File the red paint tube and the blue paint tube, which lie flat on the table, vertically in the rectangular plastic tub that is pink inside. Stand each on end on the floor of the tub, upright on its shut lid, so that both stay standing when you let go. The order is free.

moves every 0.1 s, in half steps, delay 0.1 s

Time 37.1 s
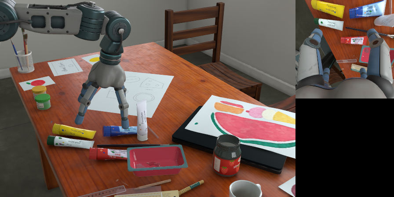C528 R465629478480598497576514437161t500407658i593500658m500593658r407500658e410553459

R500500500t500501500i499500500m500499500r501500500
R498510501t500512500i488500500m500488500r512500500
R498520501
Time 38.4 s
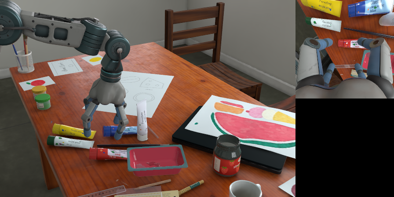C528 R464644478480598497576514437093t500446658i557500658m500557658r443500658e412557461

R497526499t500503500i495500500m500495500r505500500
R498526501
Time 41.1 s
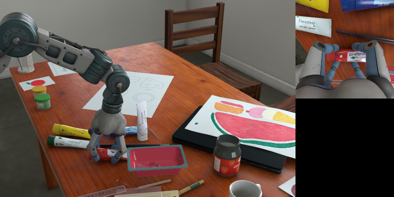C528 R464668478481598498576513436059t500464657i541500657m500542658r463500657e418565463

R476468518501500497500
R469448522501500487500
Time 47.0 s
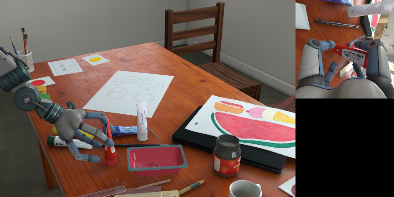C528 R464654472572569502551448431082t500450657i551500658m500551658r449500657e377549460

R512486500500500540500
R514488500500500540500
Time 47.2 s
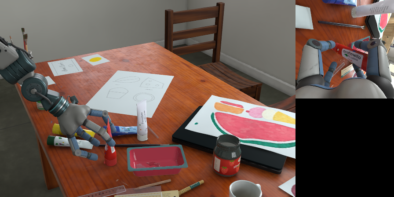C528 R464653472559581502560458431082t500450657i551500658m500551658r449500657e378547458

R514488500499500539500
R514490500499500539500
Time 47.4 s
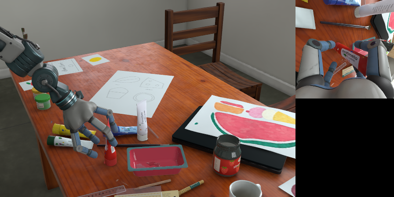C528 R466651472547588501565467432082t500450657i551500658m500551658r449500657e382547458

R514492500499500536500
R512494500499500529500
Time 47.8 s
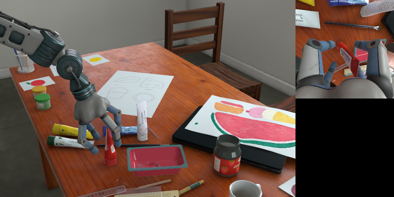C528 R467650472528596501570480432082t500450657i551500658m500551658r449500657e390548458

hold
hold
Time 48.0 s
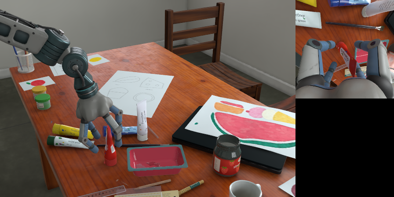C528 R467650472526597501571482432082t500450657i551500658m500551658r449500657e391549458

R502500499499500506500t500505500i494500500m500494500r506500500
R503500498499500510500t500511500i488500500m500488500r512500500
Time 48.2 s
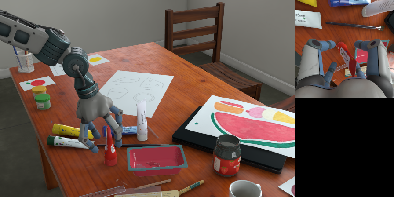C528 R467650472525597501571482432082t500450657i551500658m500551658r449500657e392549458

R507500500499500517500t500511500i488500500m500488500r512500500
R507498500500500522500t500511500i487500500m500487500r512500500
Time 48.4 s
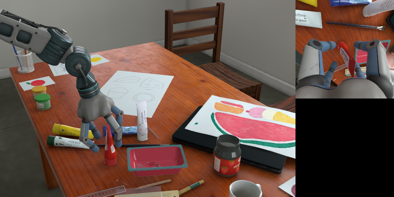C528 R468650472519598501572486432065t500459657i542500658m500542658r458500657e395550459

R508500502499500524500t500511500i487500500m500487500r512500500
R507500500499500524500t500503500i498500499m500498499r502500499
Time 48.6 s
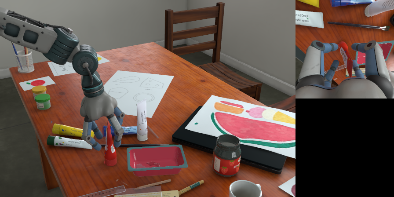C528 R468650472510599500573493432052t500464657i535500658m500535658r464500657e400551459

R506500501500500519500t500504499i493500498m500493498r507500498
R504500500500500512500t500504500i496500500m500496500r505500500
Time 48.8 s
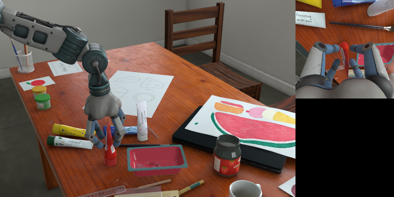C528 R469650472504600500573497432048t500466657i533500657m500533657r466500657e404553459

Rt500504501i496500501r503500501
R500500500499500503500t500503501i498500501r502500501
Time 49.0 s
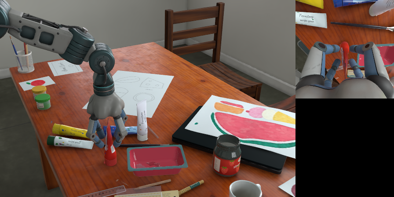C528 R469650472501600500573500432042t500469657i530500657m500530657r470500657e405553459

Rt500502499i496500499m500496499r503500499
Rt500507497i489500496m500490496r510500496
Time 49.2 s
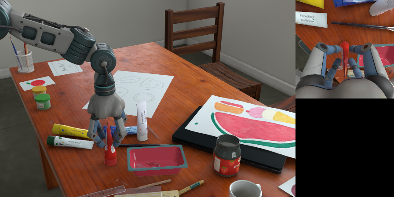C528 R469650472500600500573500432039t500471657i529500658m500529658r470500657e406553459

Rt500505500i495500500m500495500r504500500
R500500500t500502501i497500501r502500501
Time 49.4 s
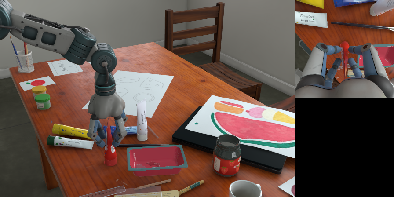C528 R469650472500600500573500432033t500473656i525500656m500525656r474500656e406553459

Rt500499500i501500500m500499500r500500501
Rt500502498i494500497m500493496r507500497
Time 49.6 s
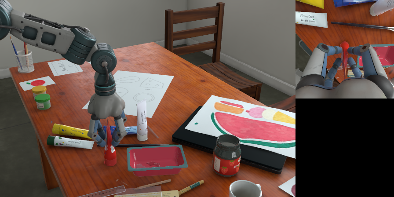C528 R469650472500600500573500432033t500473657i525500657m500525658r473500657e406553459

Rt500507496i488500494m500487493r512500494
Rr513500494
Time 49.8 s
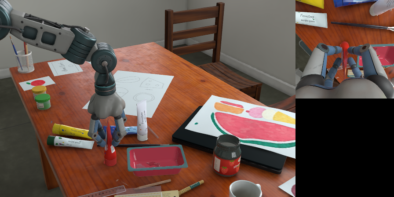C528 R469650472500600500573500432031t500474656i523500656m500524656r475500656e406553459

Rm500489495r511500495
Rr511500495
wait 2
R500486500
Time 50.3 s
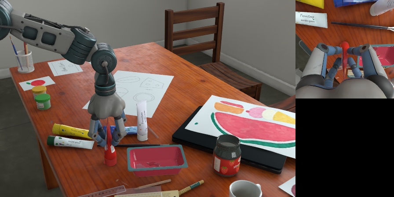C528 R469650472500600500573500432030t500474656i523500656m500523656r475500656e406553459

R500468500
R500444500
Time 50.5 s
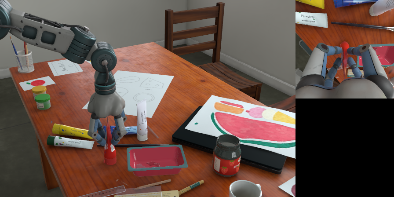C528 R469647472500600500573500432030t500474656i523500656m500523656r475500656e405552459

R504426500
R530426495
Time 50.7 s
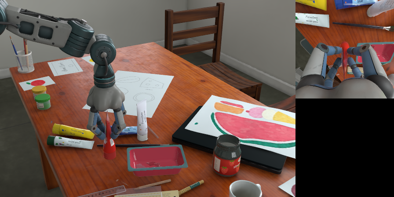C528 R469640472500600500573500432030t500474656i523500656m500523656r475500656e403550458

R557440490
R583470485
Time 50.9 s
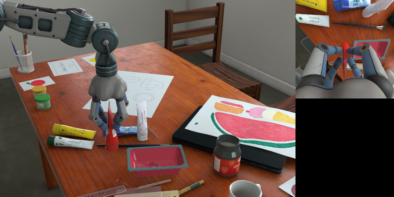C528 R477632471500600500573500432030t500474656i523500656m500523656r475500656e406551457

R596494484
R605506483
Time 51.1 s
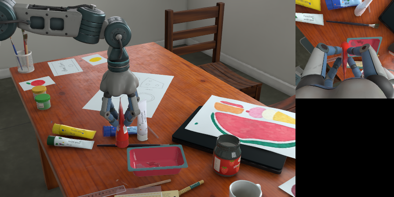C528 R488632469499600499573500432030t500474656i523500656m500523656r475500656e415554456

R605506483
R598506483
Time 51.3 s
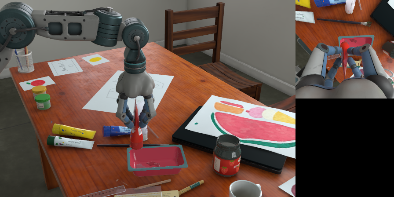C528 R499633467499600499573500432030t500474656i523500656m500523656r475500656e426560455

R589506484
R570504486
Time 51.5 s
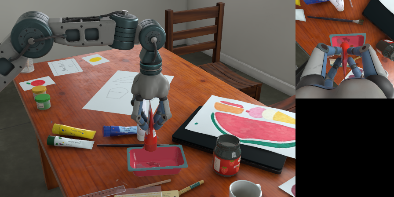C528 R506633466499600499573500432030t500474656i523500656m500523656r475500656e436565453

R548502490
R524500497
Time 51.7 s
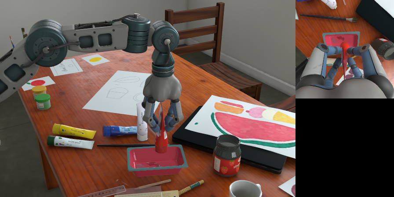C528 R512633465499600499573500432030t500474656i523500656m500523656r475500656e441568452

hold
hold
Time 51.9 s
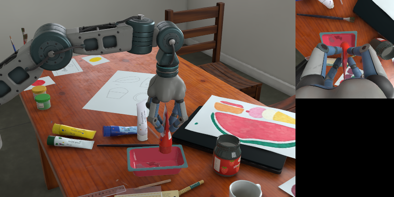C528 R513634465499600500573500432030t500474656i523500656m500523656r475500656e442569451

hold
hold
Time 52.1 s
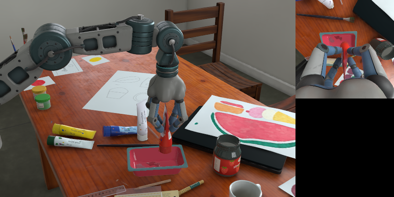C528 R512634465500600500573500432030t500474656i523500656m500523656r475500656e442569451

R500520500
R501542502
R503558501i490499496m499490496r512499495
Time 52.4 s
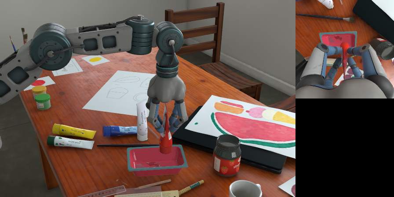C528 R513638465500600500573500432030t500474656i523500656m500523656r475500656e442570452

R501562502
R500552500
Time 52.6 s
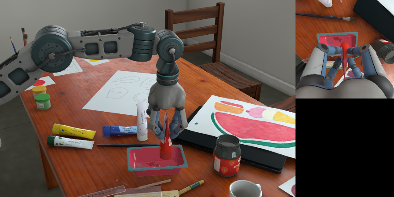C528 R513645465499600500573500432030t500474656i523500656m500523656r475500656e442572452

R500532500
R500514500i490499496m499489496r512499495
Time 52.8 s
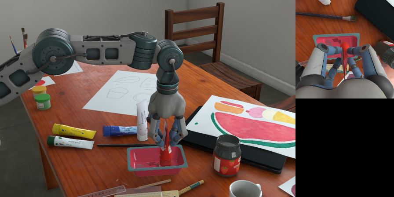C528 R513648465500600500573500432030t500474656i523500656m500523656r475500656e443573452

Ri490499495m499489495r512499494
Ri490499495m499490495r512499494
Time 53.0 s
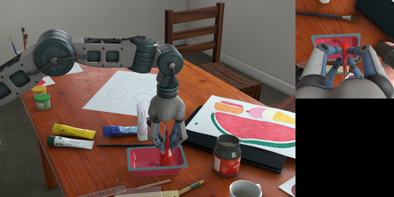C528 R513649465500600500573500432030t500474656i523500656m500523656r475500656e443573452

R500500500i490499495m499490495r512499494
Rt500505498i493499497m499492497r509499496
Rt500502499i498500499m500497499r503500499
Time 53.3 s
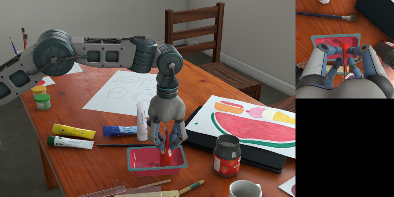C528 R513649465500600500573500432032t500474656i524500656m500524656r474500656e443573452

Rt500499500i501500500m500501500r499500500
Rt500497500i503500500m500503500r497500500
Rt500495500i505500500m500505500r495500500
Rt500481501i521500501m500521501r481500501
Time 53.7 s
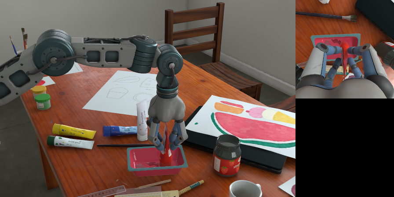C528 R513649465500600500573500432036t500471656i525500656m500526656r472500656e443573452

Rt500478501i525500501m500525501r476500501
Ri521500501m500521501r481500501
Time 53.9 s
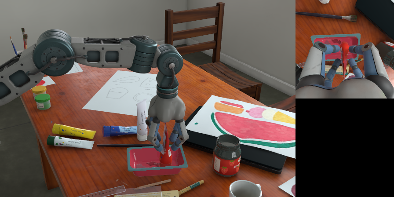C528 R513649465500600500573500432071t500454657i543500657m500544657r456500657e443573452

Rm500511500
hold
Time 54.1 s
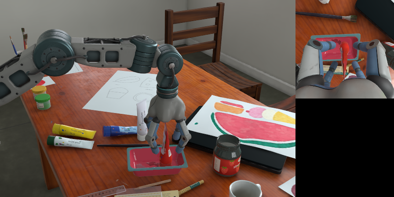C528 R513649465500600500573500432080t500450657i549500657m500549657r451500657e443573452

Rt500499501
hold
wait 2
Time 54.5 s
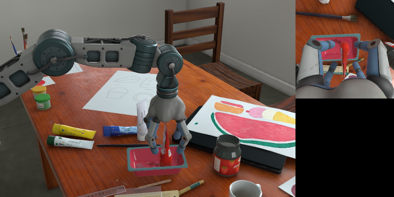C528 R513649465500600500573500432083t500449658i550500657m500550657r450500657e443573452

R500496500
R500480500
R500458500
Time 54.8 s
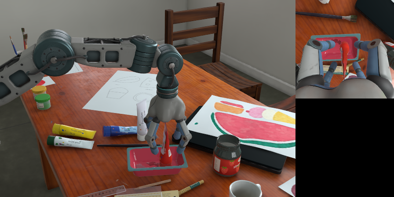C528 R513648465500600500573500432083t500449658i550500657m500550657r450500657e443573452

R499430498
R497410499
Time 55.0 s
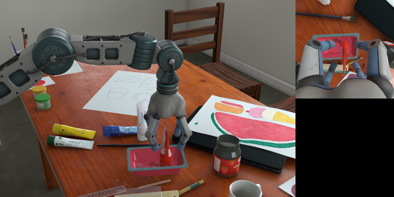C528 R513643465500600500573500432083t500449658i550500657m500550657r450500657e442571452

R487400506500498500500
R470408517e480460498
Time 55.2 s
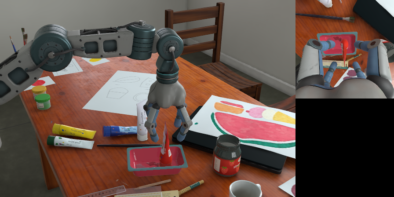C528 R512630465500600500574500432083t500449658i550500657m500551657r450500657e441568451

R441446530499494503500e453452511
R417488541500492504500
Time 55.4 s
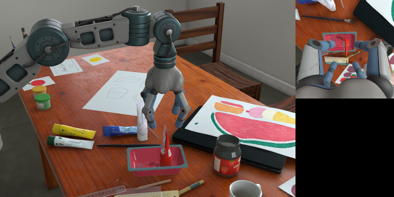C528 R507623468500600500575500434083t500449658i550500657m500551657r450500657e436562452

R404510550500490504500
R402516551499490503500
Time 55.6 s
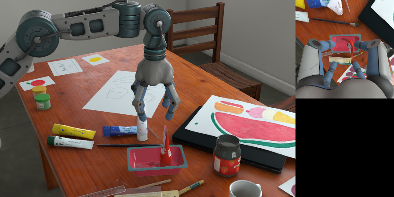C528 R496624473498600500577501436083t500449658i550500657m500551657r450500657e428558455

R406516553498492504500
R409514562499492506500
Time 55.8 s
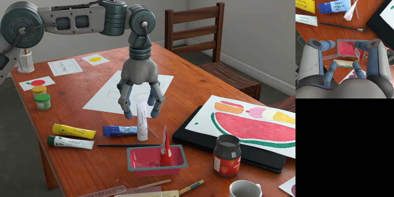C528 R486626479498600500579502439083t500449658i550500657m500551657r450500657e419554458

R422508575499490506500
R438502585500490504500
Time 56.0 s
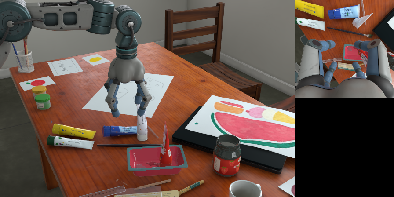C528 R479627484496600499581503441083t500449658i550500657m500551657r450500657e413553462

R455496593500490504500
R468494591499490503500
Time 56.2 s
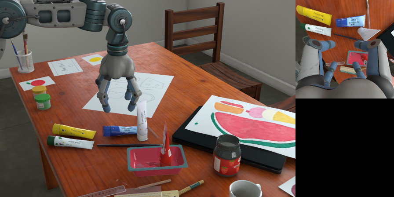C528 R473627494495600499583504444083t500449658i550500657m500551657r450500657e412553465

R480494572499492503500
R487496551
